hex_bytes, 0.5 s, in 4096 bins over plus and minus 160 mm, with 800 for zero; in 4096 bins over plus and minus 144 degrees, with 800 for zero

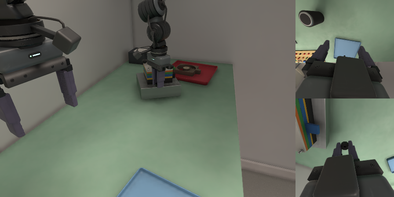R 37 336 716, 0 100 0, 53 0 -85, 24. L -186 185 281, 0 100 0, 53 0 84, 94. Base. Camera 453, -1 50 87, 100 2 0

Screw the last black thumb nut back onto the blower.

9074155347FD800513FFF800800800800800800000800800800
